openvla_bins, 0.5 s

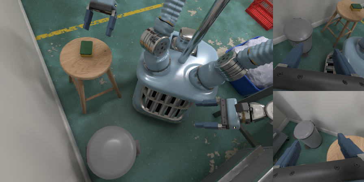R -160 -250 606, -31 94 15, -92 -34 20, 94. L 237 88 562, -84 10 53, 19 -87 46, 75. Camera 1170, 13 -42 -90

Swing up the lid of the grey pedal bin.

97 114 185 133 107 112 255 85 181 183 130 109 117 179
